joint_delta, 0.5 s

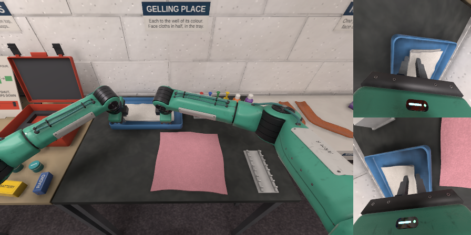R joints 75 9 -87 78 51 -79 -19, 697 48 836, 42 0 -91, -91 -1 -42, 20. L joints 58 43 -63 95 49 -78 -43, 700 262 835, 42 1 -91, 91 1 42, 20. Torso joints 592. Base. Head 0 44. Camera 139 2 1387, 71 0 -70, 0 -100 0

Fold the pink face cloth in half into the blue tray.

R531547539596554419514506 L540498519562547403532506 E500500
